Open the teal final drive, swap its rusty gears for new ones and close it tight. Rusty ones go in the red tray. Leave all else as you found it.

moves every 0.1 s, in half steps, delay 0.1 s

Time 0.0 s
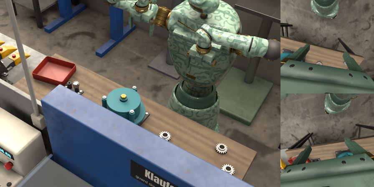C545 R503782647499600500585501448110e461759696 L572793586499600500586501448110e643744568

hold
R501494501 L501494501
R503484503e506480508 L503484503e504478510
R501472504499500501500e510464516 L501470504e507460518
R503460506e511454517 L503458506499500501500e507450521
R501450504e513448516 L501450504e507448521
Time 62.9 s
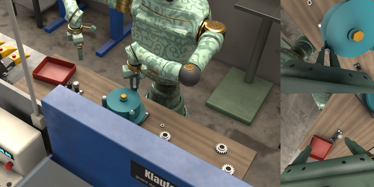C545 R425797623500600500532500405110e411746694 L495813578500600500404500472016e551749531

L503498501498394501500
L503498501498394501500
L503498501498396501500
L503498501498396501500
L503498501498394501500e496466508
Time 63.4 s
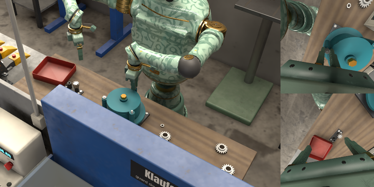C545 R425797623500600500532500405110e411746694 L495813578500600500472500404016e550739532

L503498501498394501500
L503498501498394501500
L503496501498394501500
L503496501498394501500
L503496501498394501500
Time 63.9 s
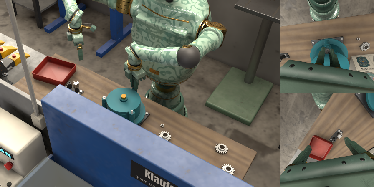C545 R425797623500600500532500405110e411746694 L495813578500600500566501425016e548729536

L503496501498402501510
L503496501497438499500
hold
L500500500500498500500
L500500500500508500500
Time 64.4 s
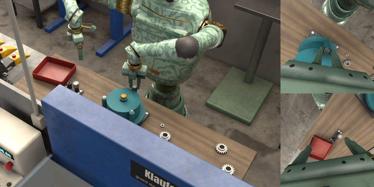C545 R425797623500600500532500405110e411746694 L495812578500600500597500474026e546721540

L501500502500546500500
L501500502502586499500e509540477
L500500500502602499500
L502500499502606499500
L501500502502606499500
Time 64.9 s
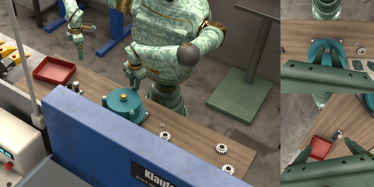C545 R425797623500600500532500405110e411746694 L495813578500600500562500422026e548728536

L501500502502606499500
L500500500500606500500
L500500500500606500500
L500500500499606498500
L500500500501606497500
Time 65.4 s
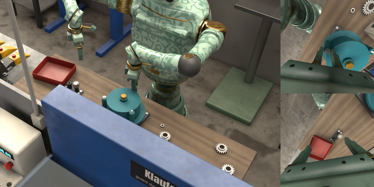C545 R425797623500600500532500405110e411746694 L495812578500600500467500406026e550738533

L501500502502606499500e504544495
L503500501502606499500
L502500499500606500500
L500500500500606500500
L501500502502606499500
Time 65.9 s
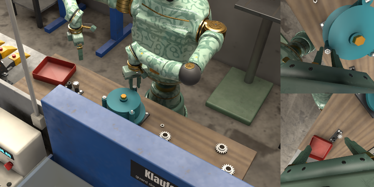C545 R425797623500600500532500405110e411745694 L495812578500600500403500478026e551748531

L501500502501606497500e500538500
L500500500499606498500
L500500500502606499500
L501498502502606499500
L501500502500606500500e502540506
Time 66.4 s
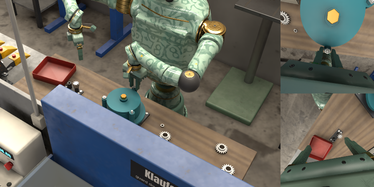C545 R425797623500600500532500405110e411746694 L495812577500600500429500571026e552758531

L500500500500606500500
L500500500502604499500
L500500500501604497500e499538510
L501500502501606497500
L501500502502606499500
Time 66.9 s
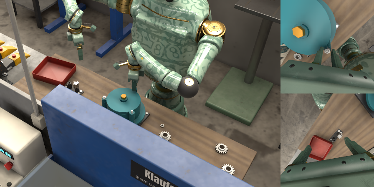C545 R425797623500600500532500405110e411746694 L495812578501600500521500598026e552768533

L500500500500598500500
L500500500500562500500
L501500502500522500500
hold
L500500500500498500474
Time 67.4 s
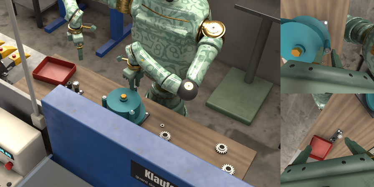C545 R425797623500600500532500405110e411746694 L496813578500600500572500570026e552775535

hold
L500498500500500500500
hold
hold
hold
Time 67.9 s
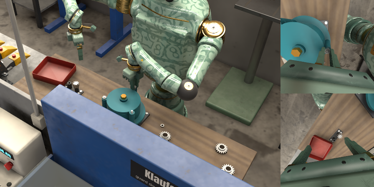C545 R425797623500600500532500405110e411746694 L495813577500600500571500570016e552775535

L501498502500454500500e501490497
L501498502498410501500
L501498502498396501500
L501498502498394501500e499464488
L503498501498394501500
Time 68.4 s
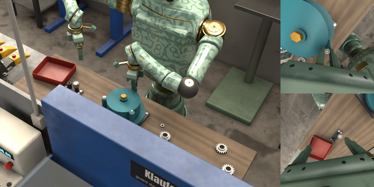C545 R425797623500600500532500405110e411746694 L495813577500600500516500599016e552770534

L503498501498394501500
L503498501498394501500
L503498501498394501500e497464495
L503498501498394501500
L503498501498394501500
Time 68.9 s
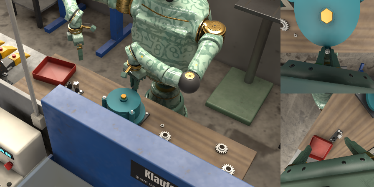C545 R425798623500600500532500405110e411746694 L495813578500600501425499566016e552760531

L503498501497394499500e494462499
L503498501497394499500
L503498501498394501500
L503498501498394501500
L503496501497394499500e497462502
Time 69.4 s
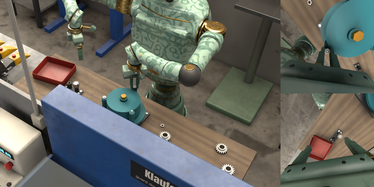C545 R425797623500600500532500405110e411746694 L495813578500600501404500472016e551750531

L503496501497394499500
L503496501498394501500
L503496501498394501500
L503496501498394501500
L503496501497394499500e493460512
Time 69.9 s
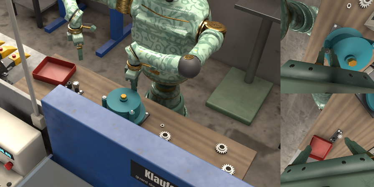C545 R425797623500600500532500405110e411746694 L495813578500600501473501404016e550739532

L503496501497394499500
L503496501498394501500
L503496501498394501500
L503496501498394501500
L503496501498394501500
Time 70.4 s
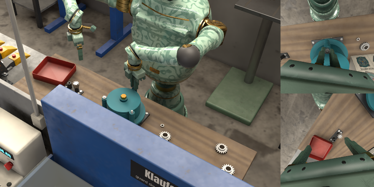C545 R425798623500600500532500405110e411745694 L495813578500600501567501426016e548728536

L503496501497402499510
L503496501497440499500e494480513
L503496501498480501500
hold
L500498500500508500500
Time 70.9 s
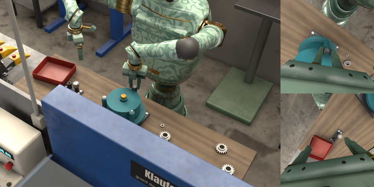C545 R425797623500600500532500405110e411746694 L496812578500600500597500474026e547722539

L501500502500546500500
L500500500500584500500
L500500500502602499500
L500500500501606497500
L500500500501606497500
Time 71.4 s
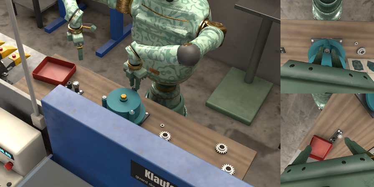C545 R425797623500600500532500405110e411746694 L495812578500600500562500422026e548727536

L500500500502606499500
L500500500502606499500
L501500502500606500500
L501500502500606500500
L501500502502606499500e506542491
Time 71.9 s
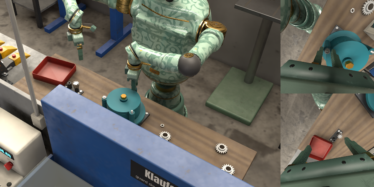C545 R425797623500600500532500405110e411746694 L495812578500600500467500406026e550737533

L500500500501606497500
L502500499499606498500
L500500500500606500500
L501500502502606499500
L501500502502606499500e505542497
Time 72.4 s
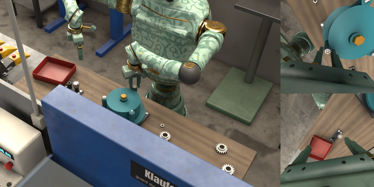C545 R425797623500600500532500405110e411746694 L495812578500600500403500478026e551748531

L500500500502606499500
L500500500500606500500
L501498502500606500500
L501500502501606497500e502540506
L500500500501606497500
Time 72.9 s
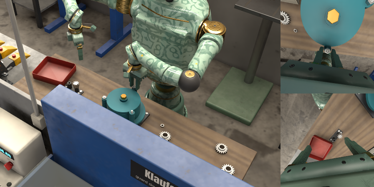C545 R425797623500600500532500405110e411746694 L496812578500600500429500571026e552758531

L500500500502606499500
L501500502500606500500
L501500502500606500500e499540510
L500500500502606499500
L500500500502604499500
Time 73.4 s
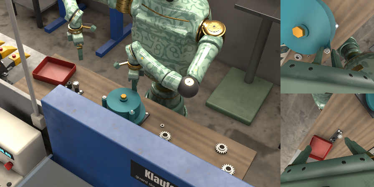C545 R425797623500600500532500405110e411746694 L496812578500600500522500598026e552768533

L500500500500598500500
L501500502499562498500
hold
L500500500500502500500
L500500500500500500474
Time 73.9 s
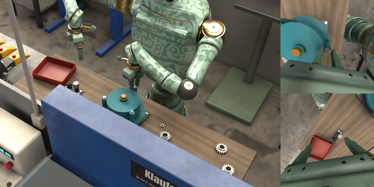C545 R425797623500600500532500405110e411746694 L495812578500600500571500570026e552774535

hold
hold
hold
L501498502500492500500e501504502
L501498502500456500500e501492497
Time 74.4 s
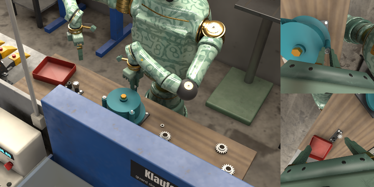C545 R425797623500600500532500405110e411746694 L495812577500600500571500571016e552774535

L501498502499418503500
L501498502499400503500
L503498501500396500500
L503498501500396500500e499466491
L503498501498396501500
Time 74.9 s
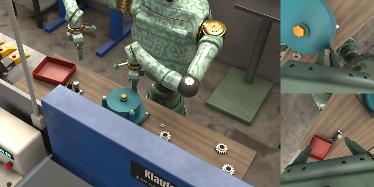C545 R425797623500600500532500405110e411746694 L495812577500600500498500600016e552767533

L503498501498396501500
L503498501498396501500
L503498501498396501500e497462495
L503498501498396501500
L503498501498396501500
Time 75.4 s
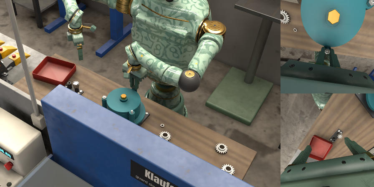C545 R425798623500600500532500405110e411746694 L495812578500600501415500553016e552758531

L503498501498396501500e497462499
L503496501498396501500
L503496501498398501500
L503496501498398501500e497466502
L503496501498396501500
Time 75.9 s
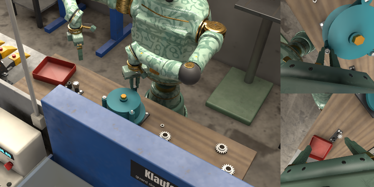C545 R425797623500600500532500405110e411746694 L495812578500600500409500459016e551747531

L503496501498396501500
L503496501498396501500
L503496501498396501500
L503496501497396499500e494466509
L503496501497396499500
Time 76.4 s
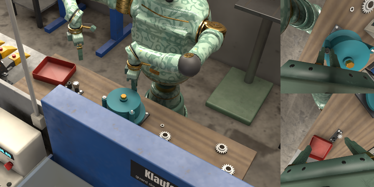C545 R425797623500600500532500405110e411746694 L495812578500600501484500401016e550737533

L503496501498404501500
L503492501498440501500
L503492501
hold
hold
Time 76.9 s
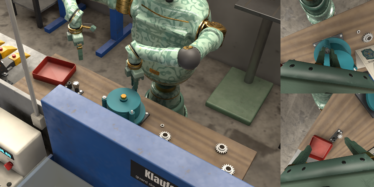C545 R425797623500600500532500405110e411746694 L495811578500600500539500408016e549730535

hold
L504478499
L509460496500504500500
L522468486500512500500
L537490476502520499500
L548514464502528499500
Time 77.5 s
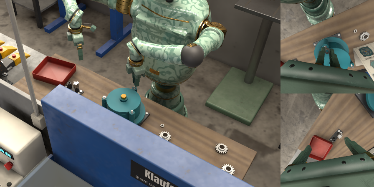C545 R425797623500600500532500405110e411746694 L498806576500600500535500406016e553727534

L561534455500534500500
L576550445499542498500
L588560437499548498500
L595564433502550499500
L595564433502550499500
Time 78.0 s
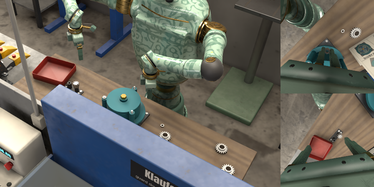C545 R425797623500600500532500405110e411746694 L515816562500600500500500400016e574738525

L593564434499552498500
L591564435499552498500
L581556441500546500500
L568546450500536500500
L548536464499526498500
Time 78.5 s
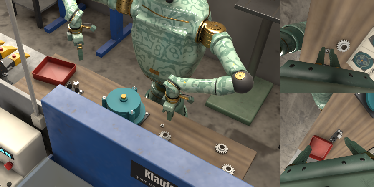C545 R425797623500600500532500405110e411746694 L540833544500600501455501411016e607753526

L531532477499518498500
L516534487500510500500
L508538494500504500500
L503538498498502501500
L500532500498502501513
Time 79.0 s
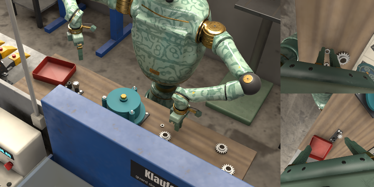C545 R425797623500600500532500405110e411746694 L548843538501600501442501419016e614758529

L500518500500500500500
hold
L500500500
hold
hold
L497472502500502500500
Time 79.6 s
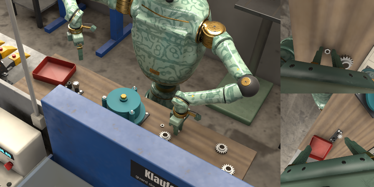C545 R425797623500600500532500405110e411746694 L548848538500600500441500419029e613761529

L492446503500506500500
L478436507500518500500
L462436511500532500500
L438434515500550500500
L418430518500566500497e419462479
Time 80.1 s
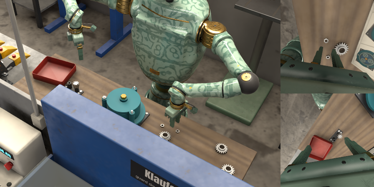C545 R425797623500600500532500405110e411746694 L542834539500600500427500431029e611755527

L407426523502576499500
L401420525502580499500
L403426524500578500500
L405434522501576502500
L403444524503578501500
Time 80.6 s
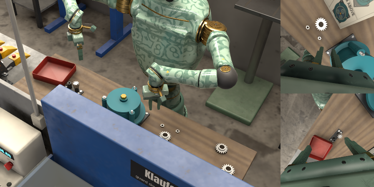C545 R425797623500600500532500405110e411746694 L516813546500600500400500497026e586744523

L401454525500582500500
L397468525500584500500
L392480526501588502500
L386490527501594502500
L382500528500598500500
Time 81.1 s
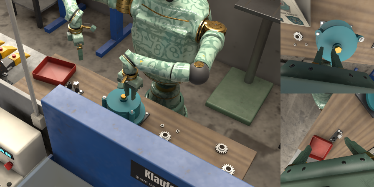C545 R425797623500600500532500405110e411746694 L487804553501600500429500570026e559744528

L385510526500594500500
L396516524499582503500
L427516517499558503500
L459512508499534503500
L481510500499518503500
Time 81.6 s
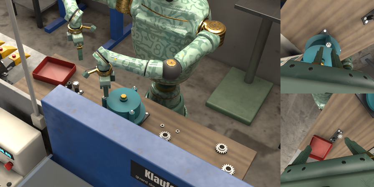C545 R425797623500600500532500405110e411746694 L461806560501600501493499600026e533754544

L494510499
L499508498
L502502499498500501500
L502500499
hold
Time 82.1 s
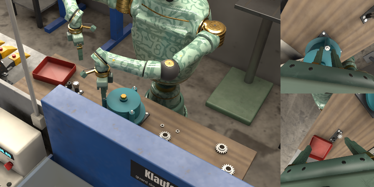C545 R425797623500600500532500405110e411746694 L460808560500600500499500600026e531756546

L500500500500500500500
L501502502500506500500
L502506503500512500500
L501510502500510500500
L500516500500506500500
L501520502
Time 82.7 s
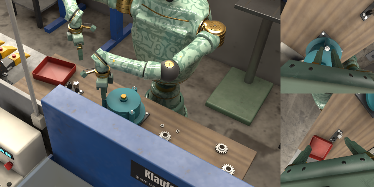C545 R425797623500600500532500405110e411746694 L460809560500600500505500600026e531757546

L501522502
L500514500
hold
hold
L501498502500500500474
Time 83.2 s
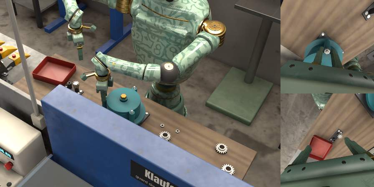C545 R425797623500600500532500405110e411746694 L460814560500600500506500600026e531760546

hold
hold
hold
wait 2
L501500502500456500500
L501498502498412501500
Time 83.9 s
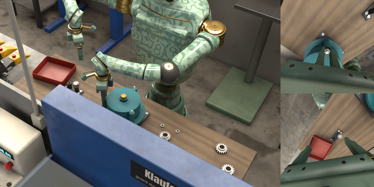C545 R425797623500600500532500405110e411746694 L460814560500600500502500600016e531760546

L501498502498396501500e499470496
L501498502498396501500
L501498502498396501500
L501498502498396501500
L501498502498396501500
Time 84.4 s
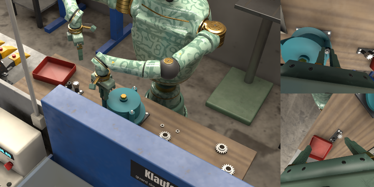C545 R425797623500600500532500405110e411746694 L460814560500600500418500558016e531754546

L501498502498396501500
L501498502498396501500
L501498502498396501500e498468504
L501498502498396501500
L499498503498394501500
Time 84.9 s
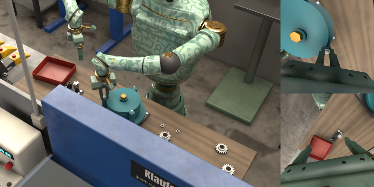C545 R425797623500600500532500405110e411746694 L460814560500600500407500463016e531747546

L499498503498394501500
L499498503498396501500
L499498503498396501500e493468512
L499498503498396501500
L498498501498396501500
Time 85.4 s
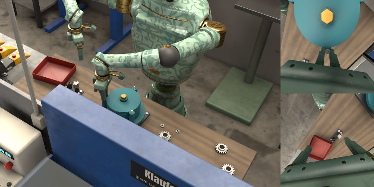C545 R425797623500600500532500405110e411746694 L460814560500600500480500402016e529739548

L498498501498396501500e497488507
L498498501498396501500e502502499
L500498500498396501500
L500498500498396501500e498498501
L500498500498396501500e501504497
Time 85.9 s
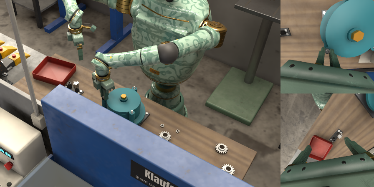C545 R425797623500600500532500405110e411746694 L460814560501600501571500430016e528736550

L500498500498396501500e500498500
L500498500497396502500e498496501
L500498500497396502500e500496500
L500498500498404501510e503496501
L500498500498440501500
